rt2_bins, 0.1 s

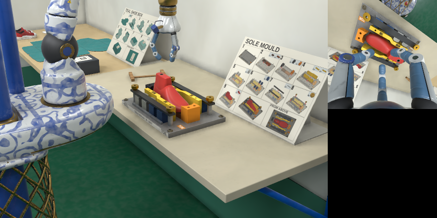R 443 -18 1067, -2 1 -100, 2 100 1, 42, tips 0 -29 146, 25 15 147, -26 14 146. Base. Camera -317 -1254 1487, 47 79 -40, 85 -52 -1

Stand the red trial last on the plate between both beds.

0 124 120 125 128 128 128 180 128 128 128 128 128 128 128 128 128 128 128 128
